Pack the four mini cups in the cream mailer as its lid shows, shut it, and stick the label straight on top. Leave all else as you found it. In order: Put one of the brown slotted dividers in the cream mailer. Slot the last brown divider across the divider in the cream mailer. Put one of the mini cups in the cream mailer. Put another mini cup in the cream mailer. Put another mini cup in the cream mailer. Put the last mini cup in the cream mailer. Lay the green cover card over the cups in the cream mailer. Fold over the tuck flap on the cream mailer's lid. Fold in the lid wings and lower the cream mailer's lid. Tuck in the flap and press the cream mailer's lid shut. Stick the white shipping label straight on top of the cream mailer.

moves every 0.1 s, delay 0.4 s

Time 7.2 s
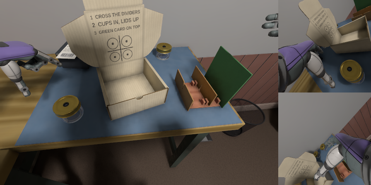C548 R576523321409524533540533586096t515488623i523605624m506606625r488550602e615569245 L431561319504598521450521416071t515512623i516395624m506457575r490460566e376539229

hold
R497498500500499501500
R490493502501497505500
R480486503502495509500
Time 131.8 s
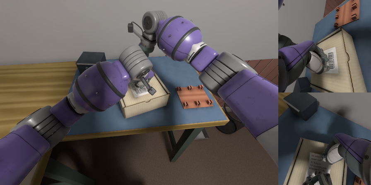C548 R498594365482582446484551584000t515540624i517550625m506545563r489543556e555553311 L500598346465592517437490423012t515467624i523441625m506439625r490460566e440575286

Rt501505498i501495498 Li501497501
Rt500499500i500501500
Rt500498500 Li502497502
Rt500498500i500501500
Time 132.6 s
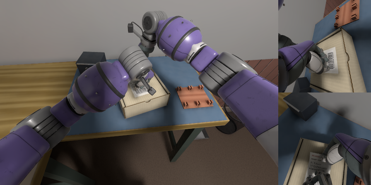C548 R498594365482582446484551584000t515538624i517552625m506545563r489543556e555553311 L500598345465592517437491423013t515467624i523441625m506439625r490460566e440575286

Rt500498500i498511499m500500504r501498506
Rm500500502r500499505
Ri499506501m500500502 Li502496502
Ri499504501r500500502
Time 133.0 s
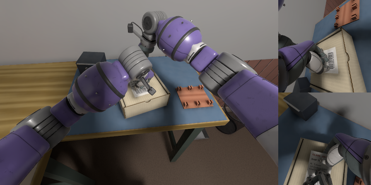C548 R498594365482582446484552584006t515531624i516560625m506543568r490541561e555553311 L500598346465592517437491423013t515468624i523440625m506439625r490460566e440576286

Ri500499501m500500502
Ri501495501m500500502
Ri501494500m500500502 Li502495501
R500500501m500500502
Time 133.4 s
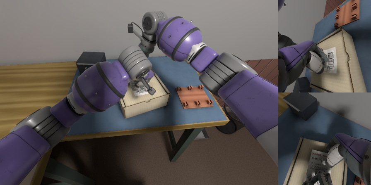C548 R498594365482582446484551584010t515531624i515568625m506543571r490540565e555553311 L500597346465592517437491423013t515468624i524440625m506439625r490460566e440575286

R499500503502500501500m500500502
R498500505505500502500 Li502495501
R497500506506500502500
R497500506506500502500
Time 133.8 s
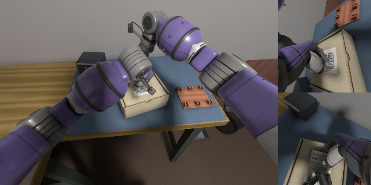C548 R498594365482582446484551584007t515531624i516563625m506543573r490540566e555553311 L500597346465592517437491423013t515468624i524440625m506439625r490460566e440575286

R497500507506500502500 Li502495502
R498501506506500502500
R498501504504500502500
hold
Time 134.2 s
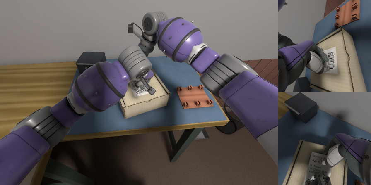C548 R497594367480585452483546587007t515531624i516562625m506543574r490540566e556553310 L500598346465592517437491423013t515468624i524440625m506439625r490460566e440575286

R500500501 Li501494501
hold
hold
hold
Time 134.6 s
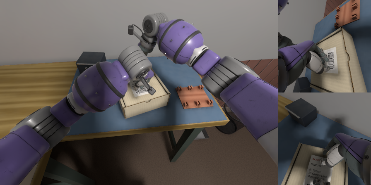C548 R496594369478588457481539590007t515531624i516562625m506543574r490540566e557555310 L500597346465592517437491423013t515468624i524440626m506439625r490460566e440575286

R512500504501495502500 Li502494502
R524500507502489504500
R531501508502486505500
R530501507502485506500
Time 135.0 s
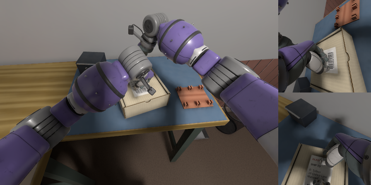C548 R496594369478588457481539590007t515531624i516562625m506543574r490540566e557555310 L500598345465592517437491423013t515468624i523439625m506439625r490460566e440575286

R529501507503485506500
R526501507503486505500
R518504505502492503500
R509508503
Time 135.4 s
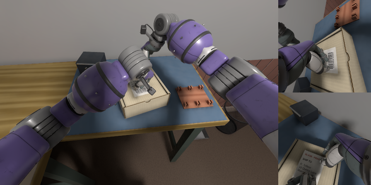C548 R505594372479588456466536587007t515531624i516562625m506543574r490540566e561555309 L500598345465592517437491423013t515468624i524440625m506439625r490460566e440575286

R502510501500499500500 L499504499
R500510501 L499503498
R500507500 L501503494
L504504490
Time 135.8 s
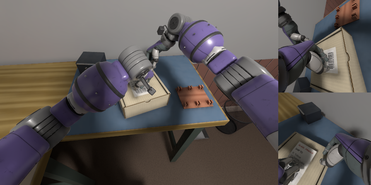C548 R514595374481588456451530582007t515531624i516562625m506543574r490540566e565554308 L500597345465592517437491423013t515468624i524440625m506439625r490460566e440575286

R501503499i499502501 L505504487
L505504486
Ri499503501 L505505486i501498500
L505505487
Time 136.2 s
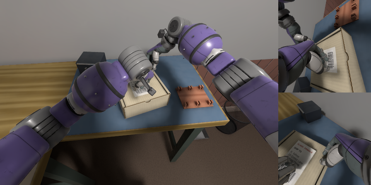C548 R514598374481588456450530582006t515531624i516561625m506543574r490540566e565555308 L500597344465592517437491423014t515468624i524437626m506439625r490460566e440576286

Ri499504501 L503504491i501499500
hold
Ri499505501 Li501499501
Li501500501
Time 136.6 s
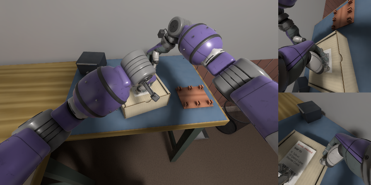C548 R514598374481588457450530582006t515531624i516560625m506543574r490540566e565555308 L502598339465592517438491422014t515468624i524437626m506439625r490460566e440578284

Ri498505502 L500504500
Ri498506502 L498504503i501500500
L496503507
L493503513
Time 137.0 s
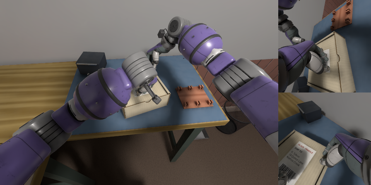C548 R514597374481588456450530582006t515531624i516561625m506543574r490540566e565555308 L503597338465592517438491423014t515468624i524438626m506439625r490460566e441578284

L492502518
Ri499507501 L492502519i500497501
Ri498507501 L493502519
L492502520i500496501
Ri498507501 L492501520i500495501
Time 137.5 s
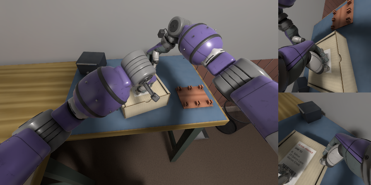C548 R514597374481588457450529582006t515531624i515561626m506543574r490540566e565555308 L501598341465592516437490423013t515468624i524441625m506439625r490460566e440577285

Ri498507501 L492501520i500494501
Ri498508501 L493502519i500494502
L492502520i501494502
Ri498508501 L493502520i501494502
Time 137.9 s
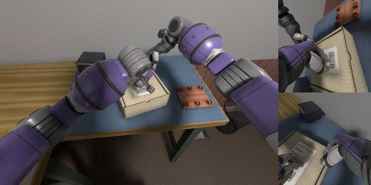C548 R514597374481588457450529582006t515531624i515561626m506543574r490540566e565555308 L499597349465592516437490423012t515468624i524442625m506439625r490460566e440574287

L493502520
Ri498508501 L493502520
L492502520
L492502518
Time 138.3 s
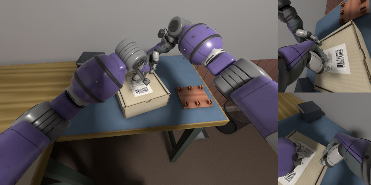C548 R514597374481588457450530582006t515531624i515562625m506543575r490540566e565555308 L496597356465592516437490423013t515468624i523440625m506439625r490460566e440572289

L495502513
hold
Ri498508502 L499503502
hold
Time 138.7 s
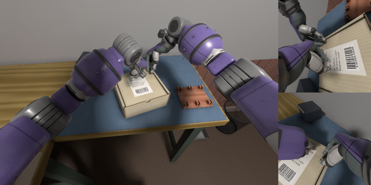C548 R514597374481588456450530582007t515531624i515562625m506543575r490540566e565556308 L493597364465592516437490423013t515468624i523440625m506439625r490460566e441569291

R501502500i498509502 L499501501
R501493500505499501500 L499492501502498498500
R504482498511498502500t500496501i498512501e526503492 L496483499503497495500t500503500i501492501m500497500
R518475493514497503500t500491500i499514499 L488478490505496493500t500508500i500491499m500492500
R532477487514497503500t500488500i501507499 L479481480505496493500t500513500i500490499m500487500e469507487
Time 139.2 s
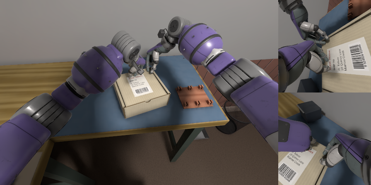C548 R514597374481588456450530582007t515531624i515562625m506543575r490540566e565556308 L493597366465592516437490423013t515468624i523439626m506439625r490460566e442568291

R542480485514497503500i501502499 L471484472505496493500t500511500
R545481484515497503500i501498500 L468485470504496493500i500497500
R546483484514497503500 L466487470504496493500m500498500
R545484485513497503500i500499500 L465487469504496493500
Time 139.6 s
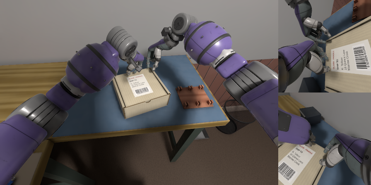C548 R519590373480593469447516583020t515525624i514576626m506543575r490540566e579557302 L490590363471594520440498420026t515473624i524429626m506433625r490460566e434570288

R527490491508498502500 L467487469504496494500
R510497497 L469488471503496494500
L478493482502497496500
L491498494
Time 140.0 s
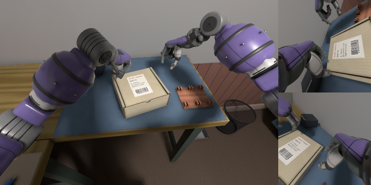C548 R537582367477597489444496582026t515519624i515576626m506543574r490540566e598558289 L477584351479595525445510417042t515481624i524425626m506425625r490460566e418575277

R500501500
hold
hold
hold
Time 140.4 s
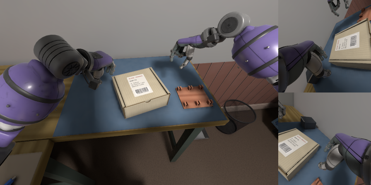C548 R542581366476597494443491581026t515518624i515575626m506543574r490540566e601558287 L467580342485595529450518415042t515482624i524425626m506425625r490460566e410576270

L499501500
R500501500
hold
R500501500 L500501500
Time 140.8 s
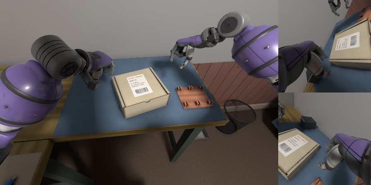C548 R541581366476597493443491581026t515518624i515575626m506543574r490540566e600558287 L467580342485595529450517415042t515482624i524425626m506425625r490460566e410576270

hold
hold
hold
hold
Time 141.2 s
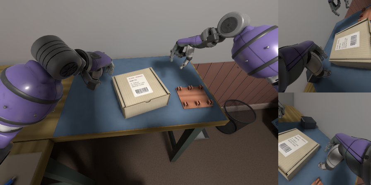C548 R541581366476597493443491581026t515518624i515575626m506543574r490540566e600558287 L467580342485595528450517415042t515482624i524425626m506425625r490460566e410576270

hold
hold
hold
hold
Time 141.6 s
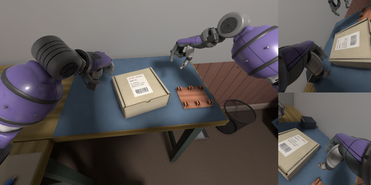C548 R541581366476597493443491581026t515518624i515575626m506543574r490540566e600558287 L467580342485595528450517415042t515482624i524425626m506425625r490460566e410576270

done
